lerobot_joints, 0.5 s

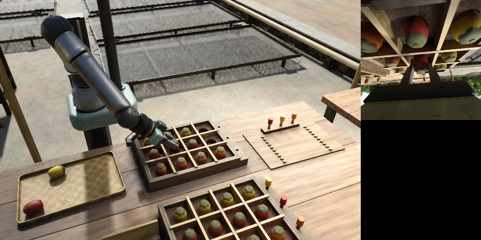R joints 18 37 38 111 40 34 70, 515 254 82, 2 70 -72, -100 3 0, 36. Torso joints 467. Base. Camera 1307 -20 802, -75 29 -59, 37 93 -1
{"j1.pos": 17.8, "j2.pos": 37.1, "j3.pos": 37.7, "j4.pos": 110.6, "j5.pos": 40.1, "j6.pos": 33.9, "j7.pos": 70.4, "grip.pos": 33, "t1.pos": 467.3, "forward.pos": 0.0, "left.pos": 0.0, "turn_left.pos": 0.0}

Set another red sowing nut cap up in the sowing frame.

{"j1.pos": 17.1, "j2.pos": 40.1, "j3.pos": 37.2, "j4.pos": 110.7, "j5.pos": 40.1, "j6.pos": 31.4, "j7.pos": 68.5, "grip.pos": 47, "t1.pos": 467.3, "forward.pos": 0.0, "left.pos": 0.0, "turn_left.pos": 0.0}
